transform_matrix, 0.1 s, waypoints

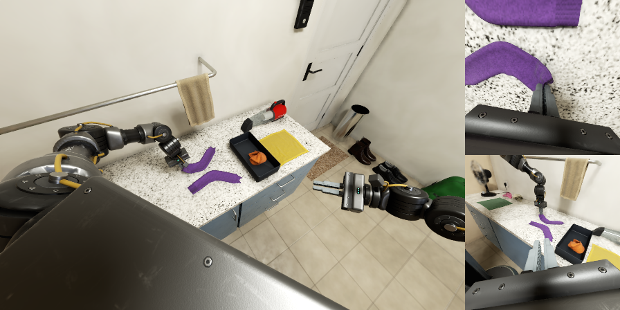R 458 -125 564, 0 94 -34, 95 11 29, 7. L 446 501 309, 12 7 -99, -84 53 -7, 3. Base. Head 25 52. Camera 118 32 1042, 56 26 -79, 42 -91 0
right matrix: -0.311 0.950 0.000 0.458 0.326 0.107 0.939 -0.125 0.893 0.293 -0.343 0.564; gripper: 0.007
left matrix: -0.524 -0.843 0.124 0.446 -0.842 0.534 0.072 0.501 -0.126 -0.067 -0.990 0.309; gripper: 0.003
base: 0.000 0.000 0.000
head: 0.437 0.908

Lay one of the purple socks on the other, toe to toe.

right matrix: -0.324 0.946 0.002 0.458 0.327 0.110 0.939 -0.125 0.888 0.305 -0.345 0.564; gripper: 0.009
left matrix: -0.527 -0.838 0.142 0.450 -0.840 0.540 0.063 0.496 -0.130 -0.086 -0.988 0.340; gripper: 0.002
base: 0.000 0.000 -0.001
head: 0.435 0.908
